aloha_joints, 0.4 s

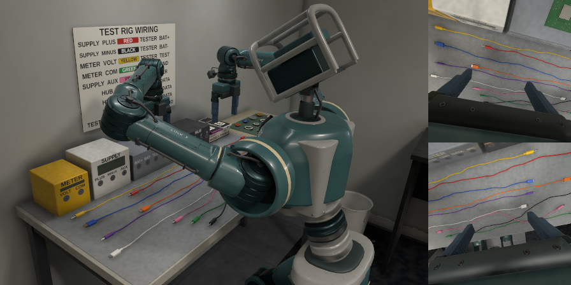R joints 127 42 -99 107 -59 97 -115, 386 -159 221, 0 0 -100, 0 -100 0, 110. L joints 116 30 -95 89 113 -98 60, 467 119 200, 0 0 -100, 0 -100 0, 110. Torso joints 262. Base. Camera -287 847 611, 54 -75 -38, -80 -59 4
[2.033, 0.519, -1.667, 1.552, 1.971, -1.713, 1.043, 1.00, 2.223, 0.731, -1.728, 1.874, -1.025, 1.699, -2.002, 1.00, 0.262, 0.000, 0.000, 0.000]

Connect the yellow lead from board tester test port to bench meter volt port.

[2.033, 0.520, -1.666, 1.553, 1.971, -1.713, 1.043, 1.00, 2.224, 0.731, -1.728, 1.875, -1.026, 1.699, -2.001, 1.00, 0.262, 0.015, -0.005, 0.004]
